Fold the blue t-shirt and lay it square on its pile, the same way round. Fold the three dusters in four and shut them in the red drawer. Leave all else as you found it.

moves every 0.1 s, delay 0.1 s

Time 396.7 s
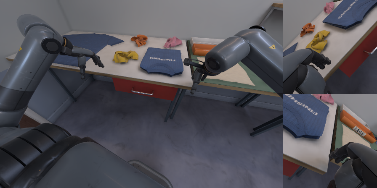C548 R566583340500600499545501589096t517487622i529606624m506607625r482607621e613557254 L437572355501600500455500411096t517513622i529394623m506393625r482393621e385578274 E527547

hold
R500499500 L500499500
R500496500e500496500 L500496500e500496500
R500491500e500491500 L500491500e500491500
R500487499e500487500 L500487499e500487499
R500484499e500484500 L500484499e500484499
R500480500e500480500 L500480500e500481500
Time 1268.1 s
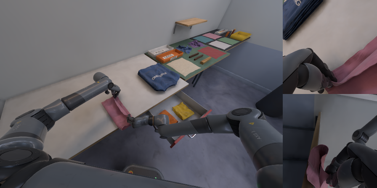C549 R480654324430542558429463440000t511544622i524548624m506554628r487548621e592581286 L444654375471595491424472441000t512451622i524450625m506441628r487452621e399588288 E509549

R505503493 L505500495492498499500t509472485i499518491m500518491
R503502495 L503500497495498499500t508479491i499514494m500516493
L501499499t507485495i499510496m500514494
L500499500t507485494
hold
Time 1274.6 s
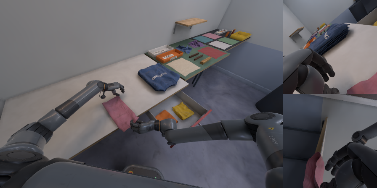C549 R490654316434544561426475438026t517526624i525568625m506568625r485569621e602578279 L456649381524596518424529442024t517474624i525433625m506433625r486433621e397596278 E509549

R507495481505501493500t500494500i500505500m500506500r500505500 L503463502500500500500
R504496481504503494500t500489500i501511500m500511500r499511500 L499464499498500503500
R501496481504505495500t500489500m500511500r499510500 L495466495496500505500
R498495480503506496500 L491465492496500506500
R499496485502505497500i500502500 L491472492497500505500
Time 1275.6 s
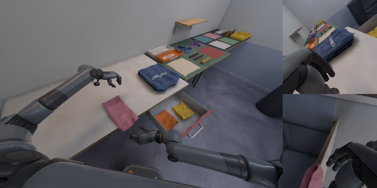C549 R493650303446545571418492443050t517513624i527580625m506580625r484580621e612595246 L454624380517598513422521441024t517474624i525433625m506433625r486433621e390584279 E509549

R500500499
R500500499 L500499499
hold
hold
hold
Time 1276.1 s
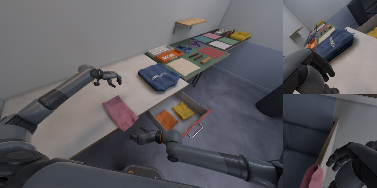C549 R493650303446545571418492443050t517513624i527580625m506580625r484580621e612596246 L454624380517598513422521441024t517474624i525433625m506433625r486433621e390584279 E509549

R500502499495504505500t500498500i500503500m500502500r500503500 L491496491t500503500i500497500m500497500r500497500
R500504500491507509500t500492500i501508500m500508500r499508500 L482493483499500499500t500508500i501492500m500492500r499492500
R499505499490509511500t500487500i501513500m500513500r499513500 L478492480t500513500i501487500m500487500r499488500
R498504499490509511500t500488500i501512500m500512500r499512500 L478492480499500499500t500516500i502484500m500484500r499487500
R499505500489509511500 L479493481499500499500t500515500i501485500m500485500r499486500
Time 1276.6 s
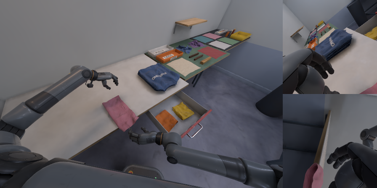C549 R492652303447547571415474454070t517504624i528590625m506590625r484590621e611597245 L446621373518598512422522441045t517484624i526422625m506422625r485423621e385581273 E509549

R499505500490509511500i500502500e496506495 L480493482499500499500t500510500r499490500
R498505500490509511500 L481493483499500499500
R498505500490509511500 L481493483499500499500e490488481
R498504500490510511500 L482494483499500499500e491488482
R498504500490510511500 L482494484499500499500r500499500e493491483
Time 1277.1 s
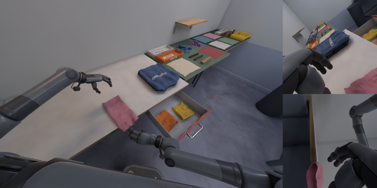C549 R491655303449550570417450476080t517499624i528595625m506595625r483595621e609601241 L436618363520597511423523440070t517496624i527410625m506410625r484411621e379575262 E509549

R497504500489509511500 L483494484499500499500e494493482
R498504501490509511500 L483494484499500499500e495494482
R497504501490509511500 L483495485499500499500e496496483
R497504501490509511500 L484495485499500499500
R497504500490509511500 L485495485498500499500
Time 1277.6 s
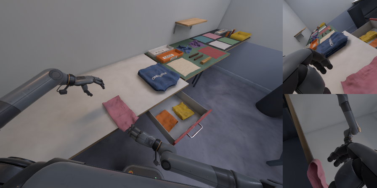C549 R490657303451554569428431502080t517499624i528595625m506595625r483595621e605606236 L426614355522597510424524439070t517496624i527410625m506410625r484410621e375571252 E509549

R497504500490509511500 L485495486
R496503501490509511500 L485496487499500499500
R496503502490510511500e489508492 L486496487
R496503501489510511500e489508492 L486496487499499499500
R496504501489509511500e488509490 L486496487499499499500
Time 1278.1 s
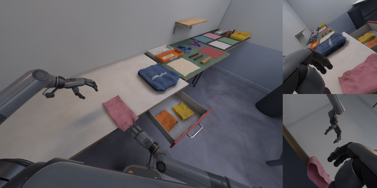C549 R488659304451557567446421528080t517499624i528595625m506595625r483595621e599612231 L418612347523597509425524439070t517496624i527410625m506410625r484410621e375572243 E509549

R496503502490509511500 L487496487499500499500
R495503503491508510500t500498500i500502500m500502500r500502500 L488496487499500499500
R492504508495505507500 L488496488
R489503515500502504500 L488496488e500498488
R486503521503501502500 L490497489
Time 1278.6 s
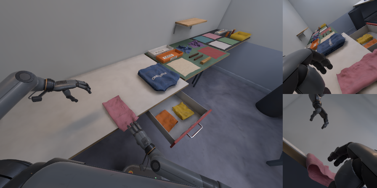C549 R484661307450558565465418545083t517497624i528596625m506596625r483597621e592616227 L411609340525596508426525438070t517496624i527410625m506410625r484410621e376574236 E509549

R485503523503500502500 L492498492
R486501521 L494499495
R488500517 L496500497
R490500514 L498500498
R492500514 L499500499
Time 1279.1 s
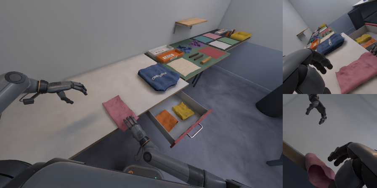C549 R477661318449554566466416543084t517497624i528597625m506597625r483597621e583620236 L408609337525596508426525438070t517496624i527410625m506410625r484410621e376573232 E509549

R492500512 L499500499
R493500510
R496500506
hold
hold
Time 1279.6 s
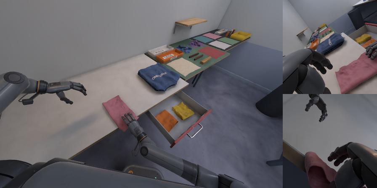C549 R474661322449555566466416543084t517497624i528597625m506597625r483597621e579621239 L408609336525596508426525438070t517496624i527410625m506410625r484410621e376574231 E509549

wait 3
R501500501 L500500501
L500500501
hold
hold
R500499500504500503500 L500500500
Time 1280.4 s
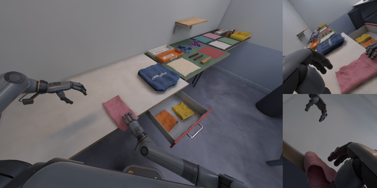C549 R474661323449555566466416543084t517497624i528597625m506597625r483597621e579621239 L408609337525596508426525438070t517496624i527410625m506410625r484410621e376573232 E509549

R500498499507500505500
R500496499508500506500
R501495499508500506500
R501494498506500505500
R501493498503500503500
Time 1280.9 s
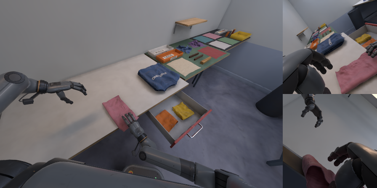C549 R474660322445542572474409533084t517497624i528597625m506597625r483597621e578620243 L408609337525596508426524438070t517496624i527410625m506410625r484410621e376573232 E509549

R502492497502500501500
R503493497501500501500t500502500i500497500m500498500r500498500
R502495497499500500500t500505500i500495500m500496500r500495500e505498499
R501496498498500498500
R501497498497500497500t499500500i500499500m500501500r500495500
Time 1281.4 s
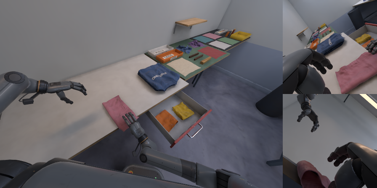C549 R475656321443539573476408531079t517499624i528594625m506595625r483595621e580620243 L408609337525596508426525438070t517496624i527410625m506410625r484410621e376574232 E509549

R502498498496500497500t500508500i500495500m500498499r500495500
R501499499496500497500t500502500i500498500r500498500
R501500499496500497500t500506500i499493500m500492500r500495500
R501500499495500496500t500509500m500488500r500495500
R501500499495500496500r500495500
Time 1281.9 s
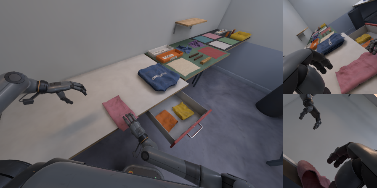C549 R476656320446548570470412538065t517506624i527587625m506588625r484587621e583620238 L407609337525596508426525438070t517496624i527410625m506410625r484410621e376574232 E509549

R501500499495500497500t500503500i500495500m500495500r500495500
R501500499495500497500t500499500i500499500m500500501r500495500
R500500500496500496500t501513498i499492499m500496499r501494500
R500501500496500496500t500501500i500498500m500498500r500498500
R501500500496500497500t500503500i499494500m500493500r500495500
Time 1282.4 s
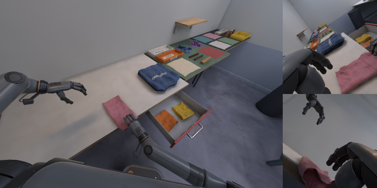C549 R476656320450557565465418544050t517514624i527581625m506580625r485579621e582621234 L407609337525596508426525438070t517496624i527410625m506410625r484410621e376574232 E509549

R501500499497500498500t500505500i499491500m500489500r501490500
R501500499497500498500t500502500i500497500m500498500r500495500
R501501499497500498500t501515498i499493499m500498499r500496500
R500500499497500498500t500501500i500498500m500498500r500498500
R500500499497500498500t500503500i500496500m500496500r500496500
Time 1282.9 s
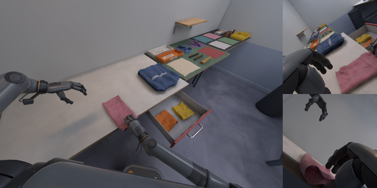C549 R476657319453563561461423550030t517525623i526571624m506572624r485571621e584620234 L407609337525596508426525438070t517496624i527410625m506410625r484410621e376574232 E509549

R500500499497499498500t499500501i500497501m500496501
R501501500497500498500t500510498i500495499m500498499r500496500
R501501500497500498500t502525492i499487496m500494497r500496500
R500500499497500498500t500502500i500498500m500499500r500498500
Rt500501500i500498500m500498500r500496500
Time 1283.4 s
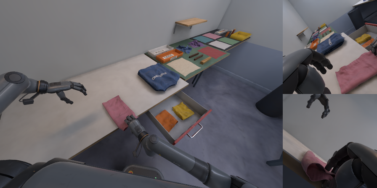C549 R477657319455568558458427554013t517536621i525563623m506567623r486566621e587618239 L407609337525596508426525438070t517496624i527410625m506410625r484410621e376574232 E509549

Rt500495502m500499501r500496500
Rt500498501i500499500r500496500
Rt500497501i500500501r500497500
Rt500497501i500501501
Rt500497501r500498500
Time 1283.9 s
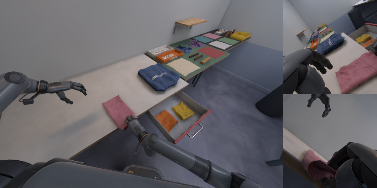C549 R477657319456569557458428555013t517534622i525562624m506564624r486560621e587618240 L408609337525596508426525438070t517496624i527410625m506410625r484410621e376574232 E509549

hold
hold
Rr500499500
R501500500500500499500t500507498i500496499m500497500
R502501499499500499500t502520493i499489496m500493498
R502501498499500499500t504531486i499482493m500490496
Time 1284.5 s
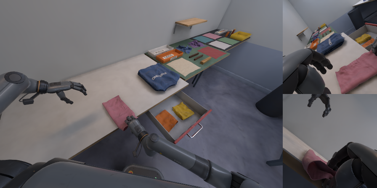C549 R477657319456570557457428555010t517535622i525560624m506563624r486558621e588617241 L408609337525596508426525438070t517496624i527410625m506410625r484410621e376574232 E509549

R501501498499500499500t504527486i499484493m500491496r500499500
R501500498499500499500t504523488
R501500498499500499500t504523488i499484493m500494498r500498500
R501501498t504523488i499483493m500493498r500498500
R501501499499500500500t504524487i499482493r500498500
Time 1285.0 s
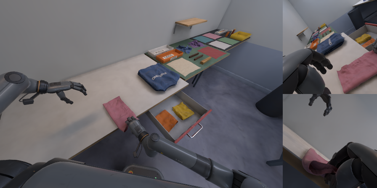C549 R478658317458572556456430556000t518544620i524557623m506557622r487556621e589616242 L408609337525596508426525438070t517496624i527410625m506410625r484410621e376574232 E509549

Ri498481492m500492497r500498500
Rt504525487m500492497r500498500
Ri498481492r500498500
Rm500492497
Rt505525486i498480491m500491497r500498500
Rt505526486i498479491
hold
Rt505527485m500491496
Ri498479490m500490496r500499500
Rt505528485
hold
Ri498478490r500499500
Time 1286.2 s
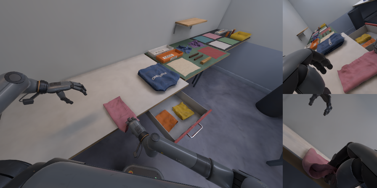C549 R478658317458572555456431557000t517545621i524556625m506555624r487551621e589616242 L408609337525596508426525438070t517496624i527410625m506410625r484410621e376574232 E509549

Rt505528484m500490495
hold
Rt505529484r500499500
R500496501501498501500
R499490502503496502500m500489495
R498485503505494503500i498477489
R498483503505494504500e501501494
R498483503504494505500e500502493
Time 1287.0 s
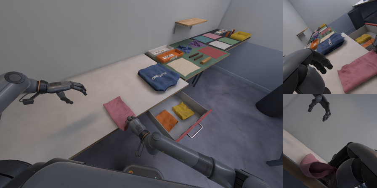C549 R477653318452568555455426550000t516545621i524556625m506555624r487550621e591615243 L407609337525596508426524438070t517496624i527410625m506410625r484410621e376574232 E509549

R497484503504494505500
R498488503504495503500
hold
hold
hold
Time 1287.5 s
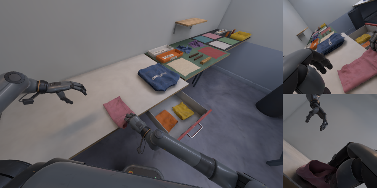C549 R476647320444562555455421543000t516545621i524556625m506555624r487550621e591616240 L408609337525596508426525438070t517496624i527410625m506410625r484410621e376574232 E509549

hold
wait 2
R499495502502495503500
R498491503504490506500
R499490504505489506500
R501490504504489505500
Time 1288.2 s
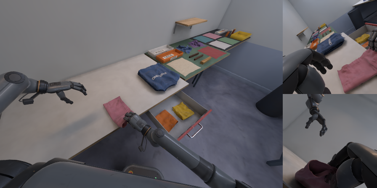C549 R475644320435556551456417536000t516544621i524556625m506555624r487550621e586619234 L407609337525596508426524438070t517496624i527410625m506410625r484410621e376573232 E509549

R501488505504489506500
R499485506505488507500
R498481507504488506500
R498478508502488505500
R497477508502488504500
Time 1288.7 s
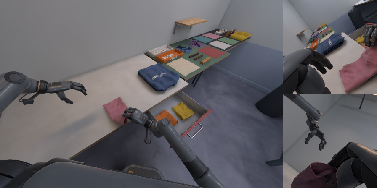C549 R474636323420545540459411520000t516544621i524555625m506555624r487550621e574624229 L408609337525596508426524438070t517496624i527410625m506410625r484410621e376573232 E509549

R497477507502489503500
R497477507499493497500
R497477506496498490500e535480534
R497478504495500487500e546468544
R499479504496500488500e546458550
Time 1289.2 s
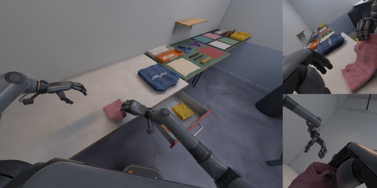C549 R472624326419551528451414517000t516544621i524555625m506555624r487550621e581619244 L408609337525596508426525438070t517496624i527410625m506410625r484410621e376574232 E509549

R500482504496500489500e532463541
R499483502496500491500e511483519
R496483500496501492500e491506499
R497482502496505491500e475525484
R499481504495510490500e465531479
